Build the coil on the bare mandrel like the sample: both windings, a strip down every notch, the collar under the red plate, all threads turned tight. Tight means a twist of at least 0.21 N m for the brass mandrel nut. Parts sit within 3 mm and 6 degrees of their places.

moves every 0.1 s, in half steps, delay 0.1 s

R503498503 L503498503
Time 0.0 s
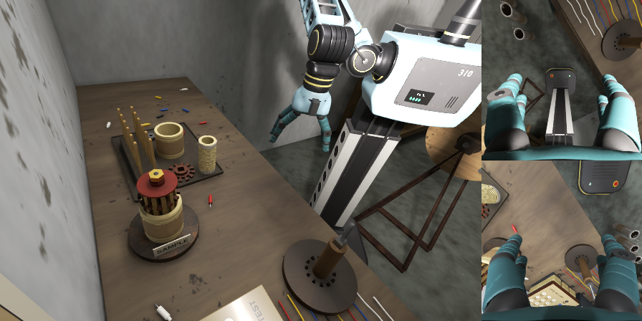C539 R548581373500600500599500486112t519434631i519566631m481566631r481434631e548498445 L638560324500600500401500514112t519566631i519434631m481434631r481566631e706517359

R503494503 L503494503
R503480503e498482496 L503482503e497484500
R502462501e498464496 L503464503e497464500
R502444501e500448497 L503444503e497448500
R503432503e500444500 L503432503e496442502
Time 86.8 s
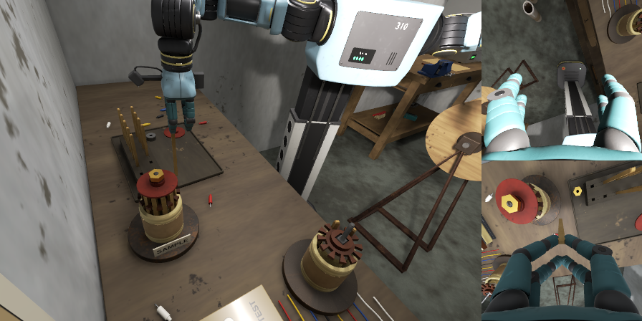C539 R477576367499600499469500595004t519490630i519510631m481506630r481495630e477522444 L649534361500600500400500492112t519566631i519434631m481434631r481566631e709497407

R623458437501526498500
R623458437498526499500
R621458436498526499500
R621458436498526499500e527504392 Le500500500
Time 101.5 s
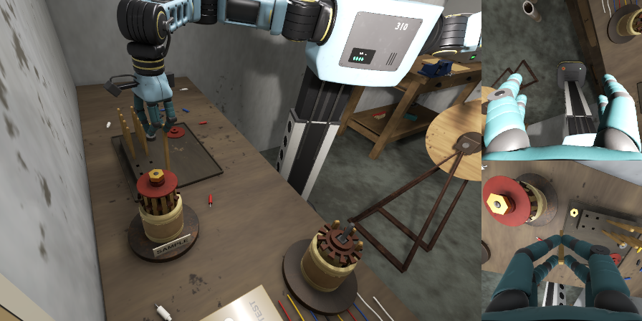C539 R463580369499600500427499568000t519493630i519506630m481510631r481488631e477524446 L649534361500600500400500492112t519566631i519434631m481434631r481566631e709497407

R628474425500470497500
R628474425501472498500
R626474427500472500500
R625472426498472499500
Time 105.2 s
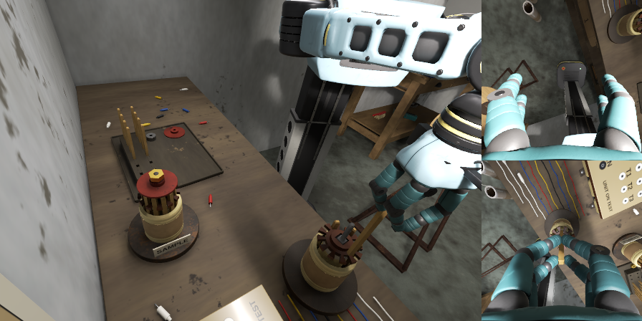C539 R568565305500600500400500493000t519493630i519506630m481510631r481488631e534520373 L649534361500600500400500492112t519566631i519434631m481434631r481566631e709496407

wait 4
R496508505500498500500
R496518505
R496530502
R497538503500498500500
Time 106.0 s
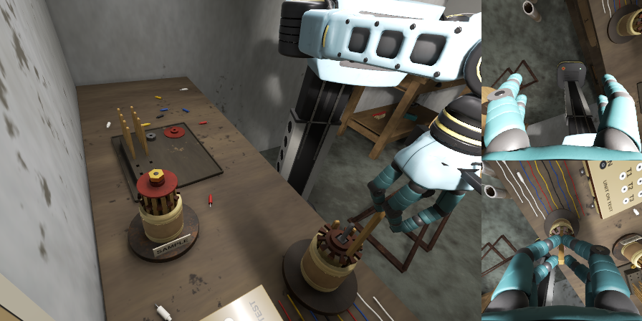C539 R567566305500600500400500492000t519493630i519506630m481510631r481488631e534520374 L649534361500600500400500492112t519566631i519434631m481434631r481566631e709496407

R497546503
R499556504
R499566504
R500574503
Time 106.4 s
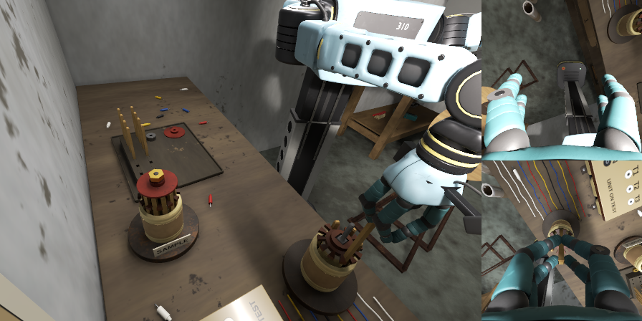C539 R567574305500600500400500491000t519493630i519506630m481510631r481488631e533524373 L649534361500600500400500492112t519566631i519434631m481434631r481566631e709496407

R500588503
R500598503
R499592504
R499576504
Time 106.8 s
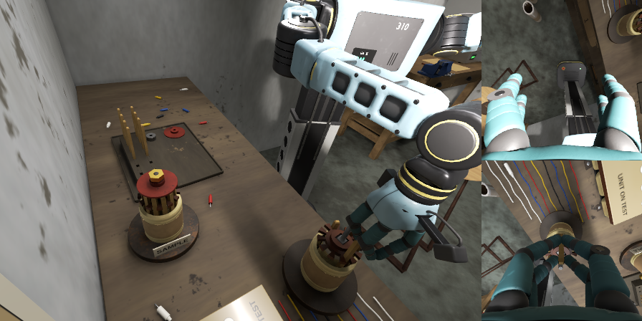C539 R567587304500600500400500491000t519493630i519506630m481510631r481488631e533530374 L649534361500600500400500492112t519566631i519434631m481434631r481566631e709496407

R499558504
R499546504
R500528503
hold
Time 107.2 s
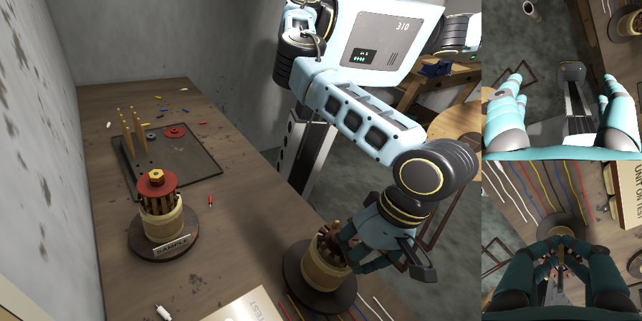C539 R567599305500600500400500491000t519493630i519506630m481510631r481488631e535535374 L649534361500600500400500492112t519566631i519434631m481434631r481566631e709496407

hold
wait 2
Rt500499500i500501500m500497499r500503499
Rt500494500i500506500m500503499r500499499
R499496504t500491501i500510501m500506500r500496500
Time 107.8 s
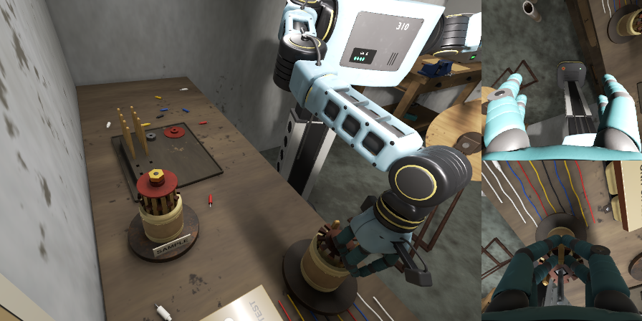C539 R567601305500600500400500491000t519492630i519507630m481511631r481488631e535536374 L649534361500600500400500492112t519566631i519434631m481434631r481566631e709496407

R499478504t500492501m500506500r500495500
R498454506498504499500m500505500
R489426509498510499500m500502500r500498500
R475412520500518500500
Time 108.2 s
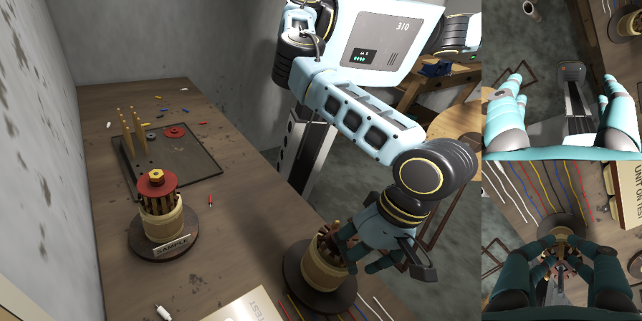C539 R567597305500600500400500492016t519484631i519516631m481517631r481483631e534534374 L649535361500600500400500492112t519566631i519434631m481434631r481566631e709496407

R446422538500520500500
R417444560500522500500
R393468575501524498500
R383484581503528500500
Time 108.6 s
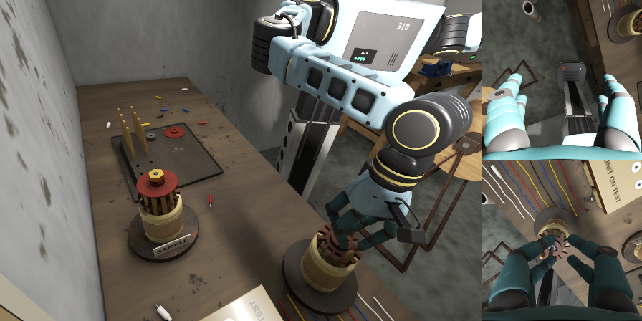C539 R558585310500600499400500503017t519483631i519517631m481517631r481483631e522529377 L650535361500600500400500492112t519566631i519434631m481434631r481566631e709496407

R378494583503528500500e388492572
R380500584503526500500
R381504582503524500500
R383506584503522500500
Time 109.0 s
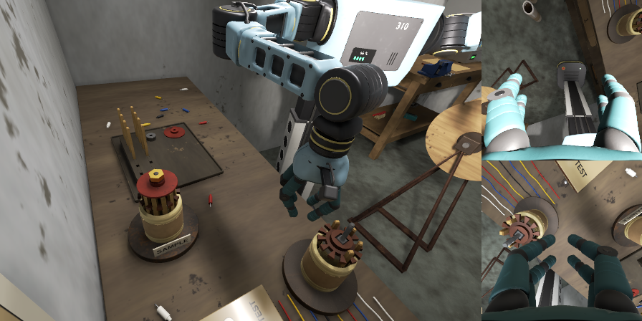C539 R539584323500600499402501518017t519483631i519517631m481517631r481483631e502528388 L649534361500600500400500492112t519566631i519434631m481434631r481566631e709496407

R381508582503522500500
R381508582502522501500
R381508582502522501500
R381508582502520501500
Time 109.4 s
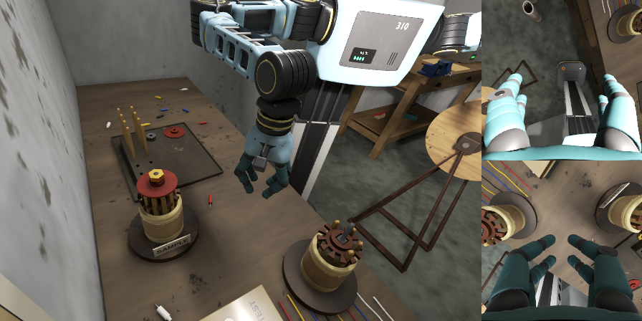C539 R519585336500600499405501530017t519483631i519517631m481517631r481483631e488528404 L649534361500600500400500492112t519566631i519434631m481434631r481566631e709496407

R381508582503520500500
R381506582502520501500
R383506581502522501500
R384506582502524501500
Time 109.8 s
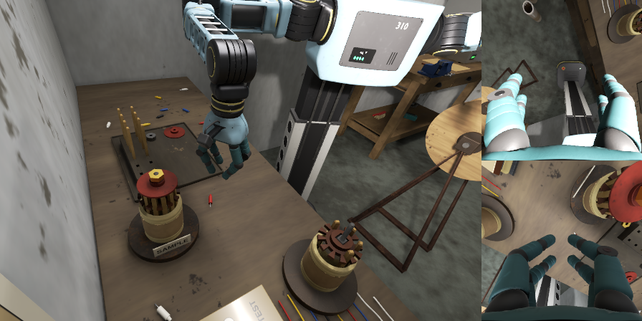C539 R499587349500600499409501541017t519483631i519517631m481517631r481483631e480526421 L649534361500600500400500492112t519566631i519434631m481434631r481566631e709496407

R384506582502524501500
R384506582500524500500
R384506582500526500500e494494577
R385506581500526500500
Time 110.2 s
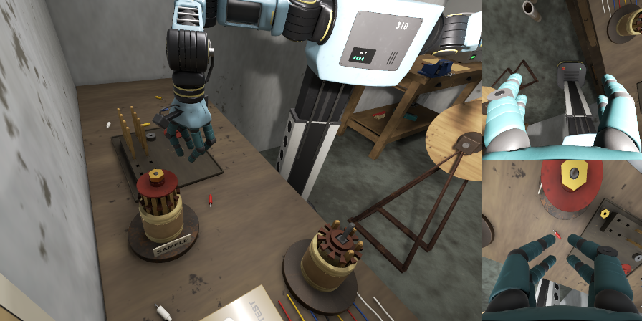C539 R480588362501600500415501553017t519483631i519517631m481517631r481483631e477524437 L649534361500600500400500492112t519566631i519434631m481434631r481566631e709496407

R385506581502526501500
R383506581502526501500
R383506581502526501500
R384506582502528501500
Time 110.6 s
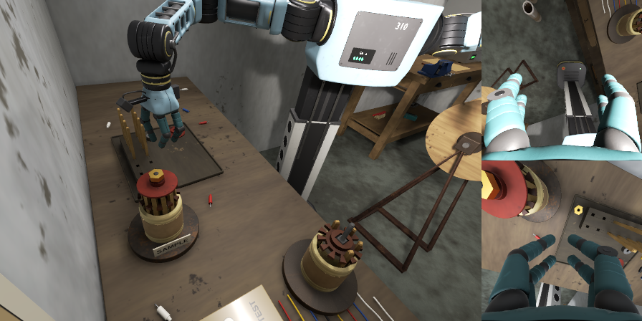C539 R461589375501600500424501565017t519483631i519517631m481517631r481483631e478523448 L649534361500600500400500492112t519566631i519434631m481434631r481566631e709497407

R384508582500530503500e503498527
R385508581500532503500e501506517
R385510581500532503500
R388512578499528502500
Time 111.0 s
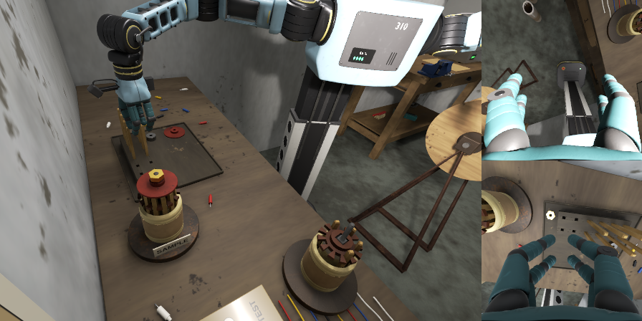C539 R441591387501600500436500577017t519483631i519517631m481517631r481483631e478522453 L649534361500600500400500492112t519566631i519434631m481434631r481566631e709497407

R400518570500520500500
R418526559
R449532538
R475536520
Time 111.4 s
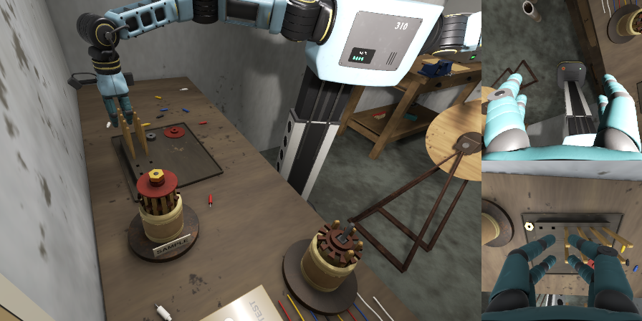C539 R425594398502600500445501584017t519483631i519517631m481517631r481483631e478523452 L649534361500600500400500492112t519566631i519434631m481434631r481566631e709497407

R493526508500500503500
R500514503
R502504501500500503500
hold
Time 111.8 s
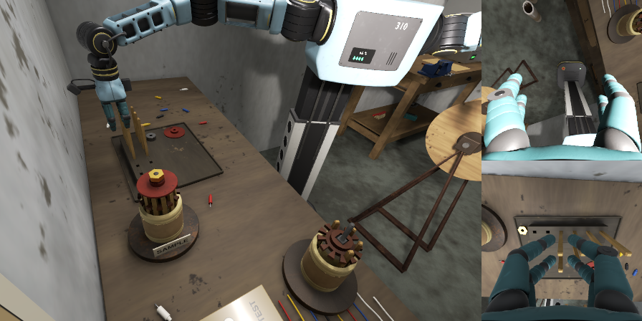C539 R423599400501600500445500584017t519483631i519517631m481517631r481483631e478524450 L649534361500600500400500492112t519566631i519434631m481434631r481566631e709497407

R502498501
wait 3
R504496501
R506496500
hold
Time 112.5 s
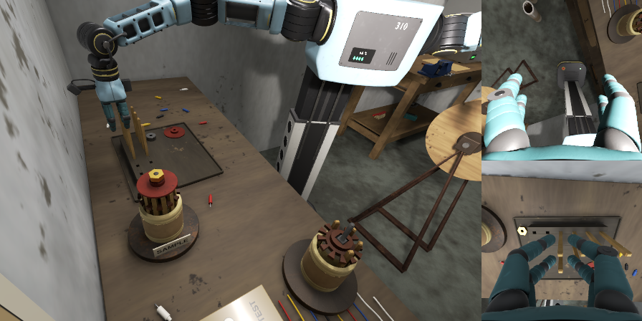C539 R423599399500600500445500584017t519483631i519517631m481517631r481483631e478524450 L649534361500600500400500492112t519566631i519434631m481434631r481566631e709497407

R504498501
hold
hold
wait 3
R502510501500502500500
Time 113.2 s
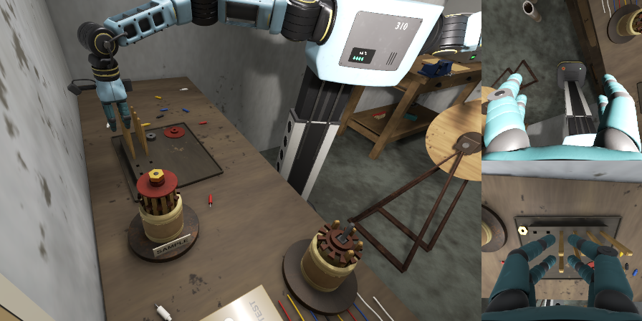C539 R423599399500600500445500584017t519483631i519517631m481517631r481483631e478524450 L649534361500600500400500492112t519566631i519434631m481434631r481566631e709497407

R502520501
R502528501
R502528501
R502518501
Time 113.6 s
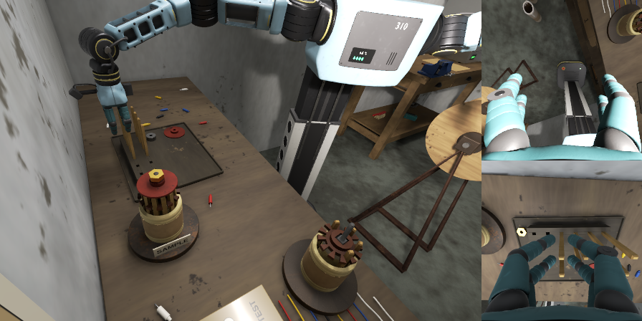C539 R423602399500600500446500584017t519483631i519517631m481517631r481483631e478524449 L649534361500600500400500492112t519566631i519434631m481434631r481566631e709497407

hold
R503502503
hold
hold
hold
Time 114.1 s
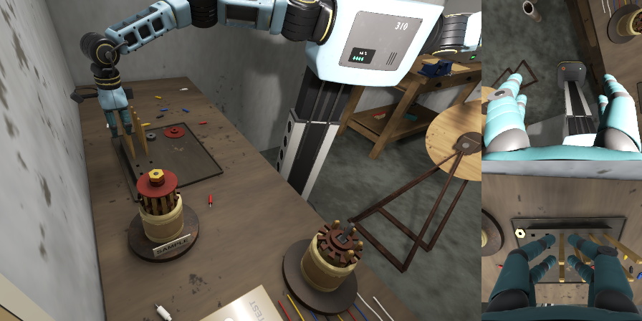C539 R423604399500600500446500584017t519483631i519517631m481517631r481483631e478525448 L649534361500600500400500492112t519566631i519434631m481434631r481566631e709497407

Rt500506500i500495500m500495500r500505500
hold
Rt500506500i500495500m500495500r500505500
Rt500506500i500495500m500495500r500505500
Rt500506500i500495500m500495500r500505500
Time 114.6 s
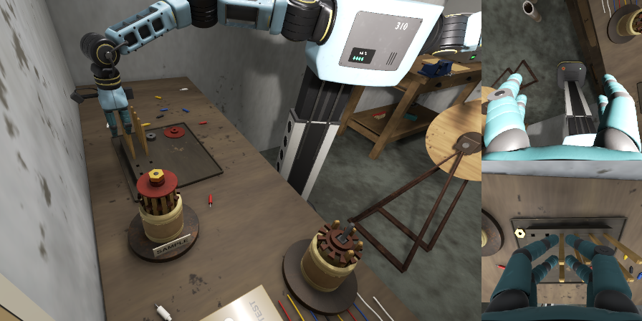C539 R423604399500600500446500584007t519489631i519512631m481513631r481487631e478525448 L649534361500600500400500492112t519566631i519434631m481434631r481566631e709497407

Rt500505500i500495500m500499500r500500499
R502486501i500494500r500500499
R502466501t500504498i500494497m500492497r500508497
R503442503
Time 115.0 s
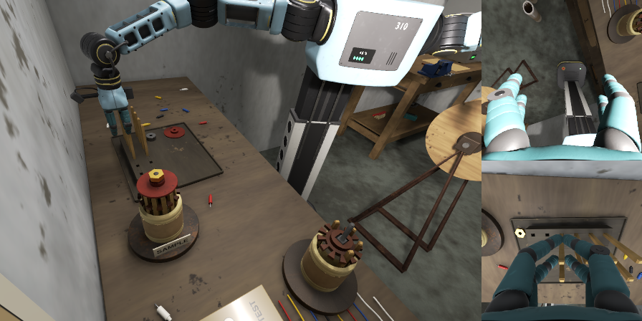C539 R423604399500600500446500584000t519494632i519508632m481512632r481487631e478525448 L649534361500600500400500492112t519566631i519434631m481434631r481566631e709497407

R503422503t500503498i500496497m500493497r500507498e501494520
R519418493
R550424469
R581438449
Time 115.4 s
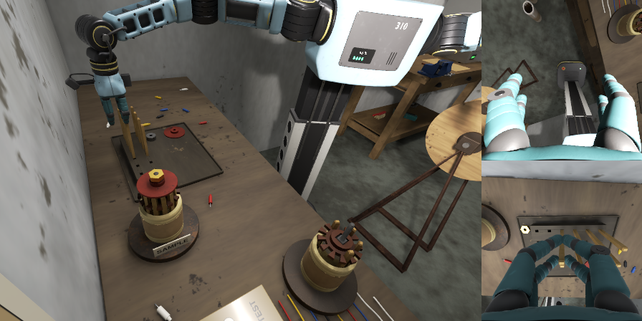C539 R424593399500600500446500584000t519495631i519508631m481511631r481489631e478523451 L649534361500600500400500492112t519566631i519434631m481434631r481566631e709497407

R603452433
R614462426t500502499i500497499
R619466423e498502490
R620470422
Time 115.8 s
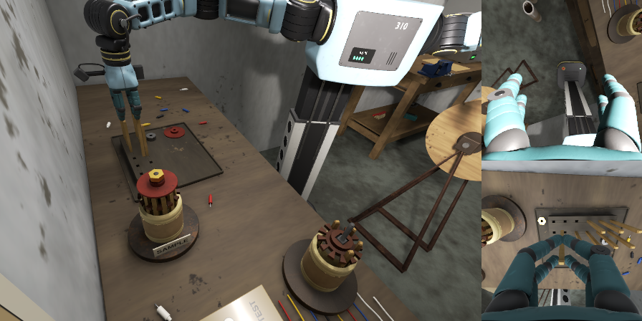C539 R438585389499600500446499584000t519495631i519508631m481511631r481489631e479521454 L649534361500600500400500492112t519566631i519434631m481434631r481566631e709497407

R623470421i500497498
R623472421498498499500
R623472421
R623472421
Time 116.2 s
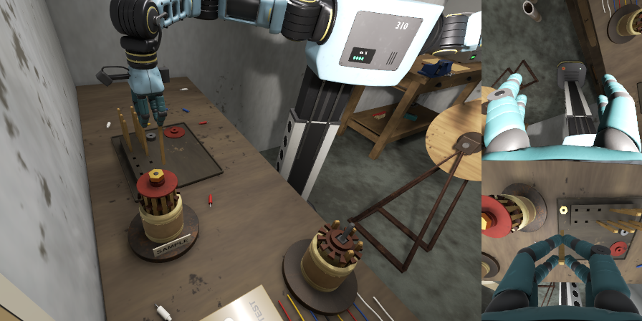C539 R457580376499600500446499584000t519495631i519508631m481511631r481489631e478522450 L649534361500600500400500492112t519566631i519434631m481434631r481566631e709496407

R622472423
R622474423
R620474422
R620472422
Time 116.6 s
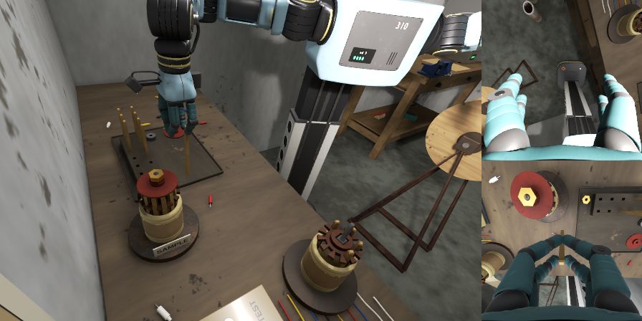C539 R477576363499600500445500584000t519495631i519508630m481511631r481489631e477523440 L649534361500600500400500492112t519566631i519434631m481434631r481566631e709496407

R622472423
R622472423
R622472423
R622472423498498499500e539504391
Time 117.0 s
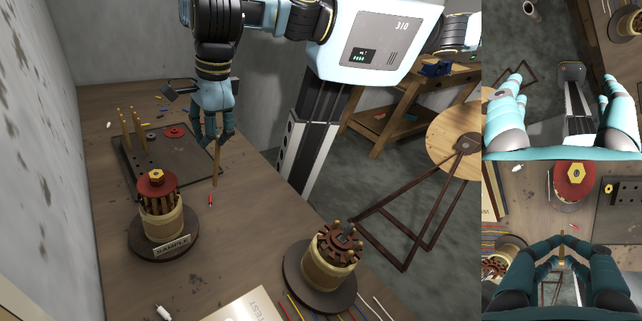C539 R497571350499600500445500583000t519495631i519508630m481511631r481489631e479525424 L649534361500600500400500492112t519566631i519434631m481434631r481566631e709496407

R622472423e550498390 Le500510494
R619472423
R619472423
R619472423
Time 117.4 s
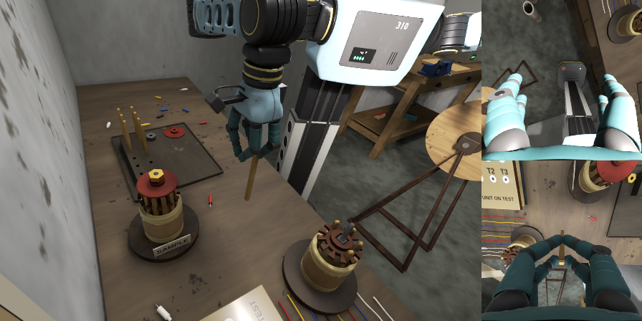C539 R516567337500600500444500583000t519495631i519508630m481511631r481489631e487525406 L649534361500600500400500492112t519566631i519434631m481434631r481566631e709497406

R622474423
R622474423i500496499
R622476423500498500500
R615482428
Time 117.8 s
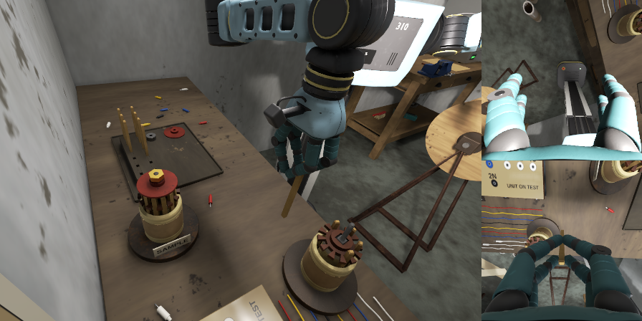C539 R536563323500600500444500583000t519495631i519508630m481511631r481489631e500524390 L649534361500600500400500492112t519566631i519434631m481434631r481566631e709497406

R604492434497498500500
R580506450
R548522472
R519528490
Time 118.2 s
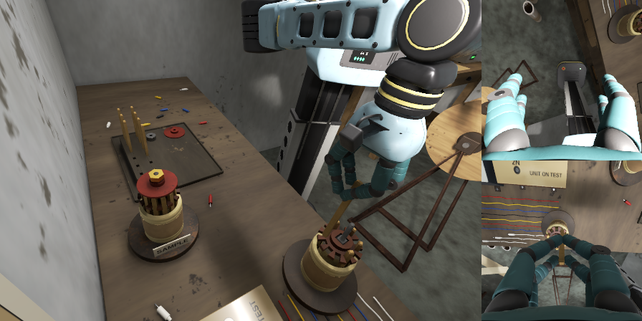C539 R553561312500600501443499582000t519495631i519508631m481511631r481489631e518521378 L650535361500600500400500492112t519566631i519434631m481434631r481566631e709497406

hold
hold
hold
R500500503
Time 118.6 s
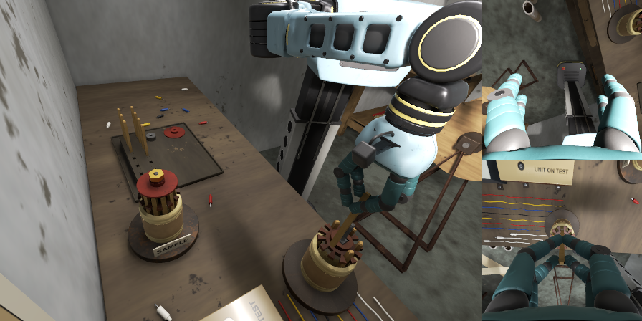C539 R556565310500600500443500582000t519495631i519508631m481511631r481489631e520523377 L649534361500600500400500492112t519566631i519434631m481434631r481566631e709497406

hold
hold
hold
R497500503
R496500505
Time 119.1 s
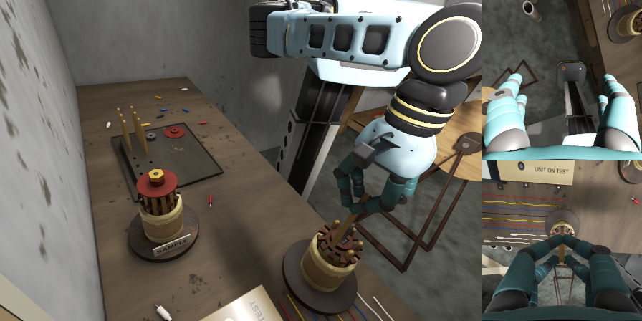C539 R556565310500600499443500582000t519495631i519508631m481511631r481489631e520523377 L649534361500600500400500492112t519566631i519434631m481434631r481566631e709497406

hold
hold
hold
hold
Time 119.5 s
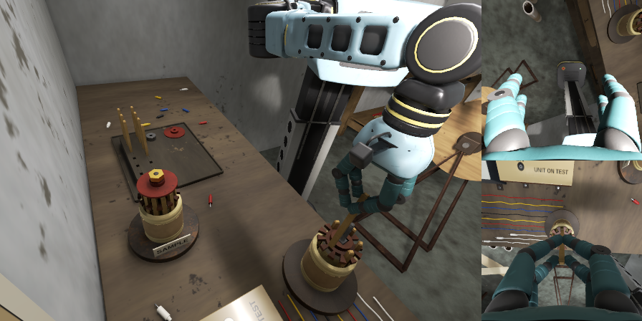C539 R555565310500600500443500582000t519494631i519508631m481511631r481489631e519523378 L649534361500600500400500492112t519566631i519434631m481434631r481566631e709497406

hold
Rt500501499
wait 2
R500508503t500502499
R500518503498498499500
R499530502
R499538502
R497546503
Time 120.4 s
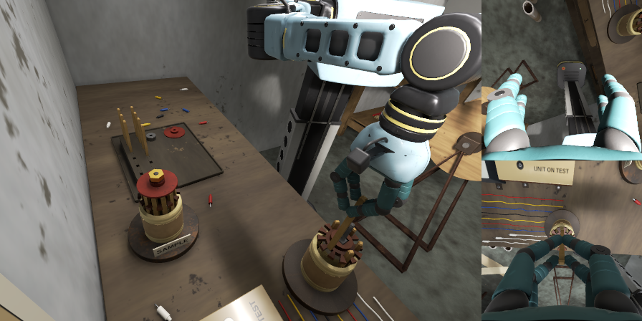C539 R555568310500600499443501582000t519494630i519507631m481511631r481489631e519524378 L649534361500600500400500492112t519566631i519434631m481434631r481566631e709497406

R499556504
R500566503
R500576503
R500588503
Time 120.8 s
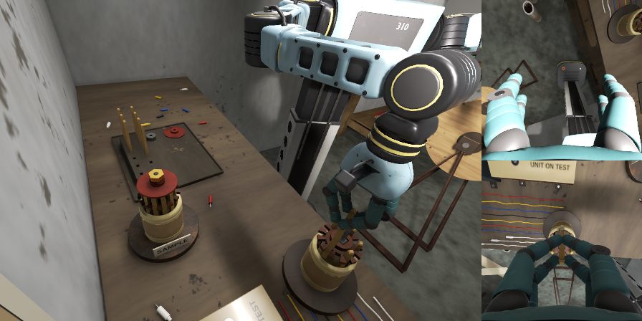C539 R555576310500600499443501582000t519494630i519507631m481511631r481489631e518528378 L649534361500600500400500492112t519566631i519434631m481434631r481566631e709497406

R500596503
R500590503
R500576503
R500560506
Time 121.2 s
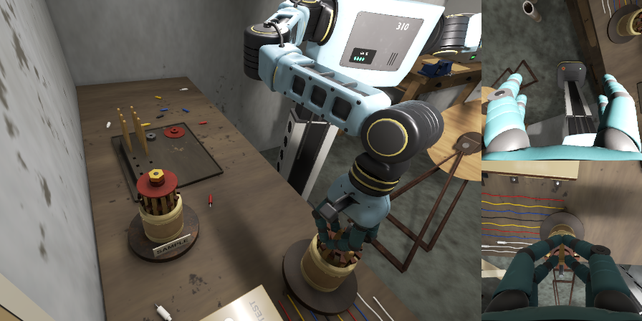C539 R555591310500600499443501582000t519494630i519507631m481511631r481489631e519534379 L649534361500600500400500492112t519566631i519434631m481434631r481566631e709497406

R500546506
R500528503
hold
hold
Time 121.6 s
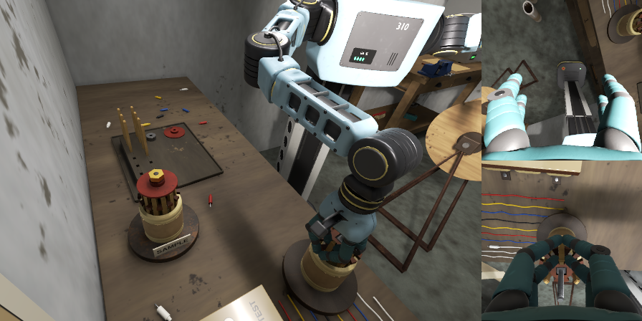C539 R555600310500600499443501582000t519494630i519507631m481511631r481489631e519538379 L649534361500600500400500492112t519566631i519434631m481434631r481566631e709497406

hold
Rm500494498
Rt500499500i500500499m500497498r500504498
Rt500493500i500506500m500502499r500498499
R500494503t500489501i500509501m500506500r500495500
R500476503m500506500r500494500
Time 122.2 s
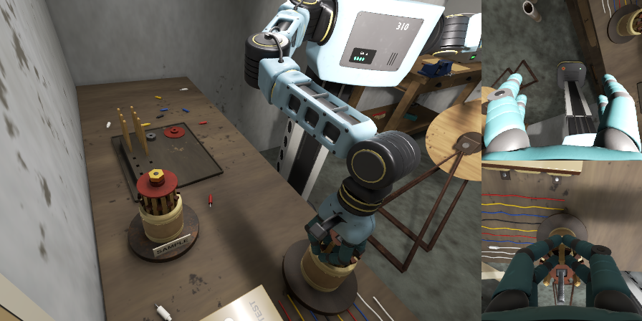C539 R555601310501600499443501582000t519492631i519509630m481512631r481488631e519538379 L649534361500600500400500492112t519566631i519434631m481434631r481566631e709497406

R495458506
R473448525t500498500m500502500r500498500
R448450545
R420464565i500501500
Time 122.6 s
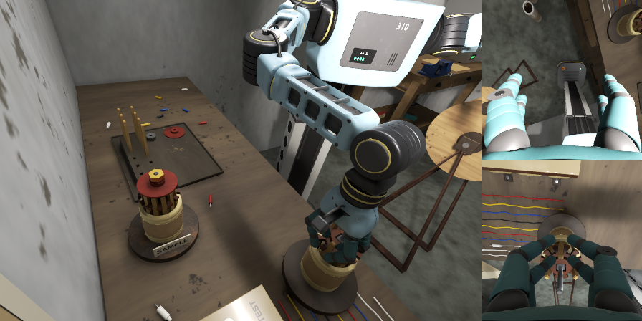C539 R554596311500600499443501582017t519483631i519516631m481517631r481483631e517536380 L650535361500600500400500492112t519566631i519434631m481434631r481566631e709497406

R401478578
R390488588503502500500
R388494591
R388498591
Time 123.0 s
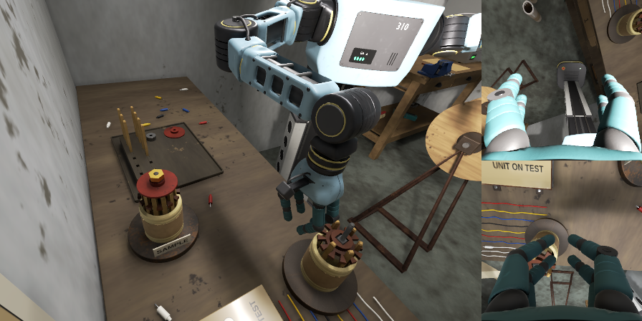C539 R540591322500600498443502582018t519483631i519517631m481517631r481483631e501534390 L649534361500600500400500492112t519566631i519434631m481434631r481566631e709497406

R386500592
R388500593
R388500593
R389500592
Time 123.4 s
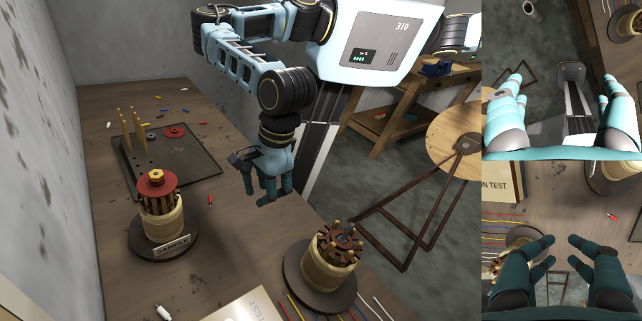C539 R521591336501600499443501582018t519483631i519517631m481517631r481483631e487532406 L649534361500600500400500492112t519566631i519434631m481434631r481566631e709498406

R388500591504502501500
R388498591
R388498591
R390498590
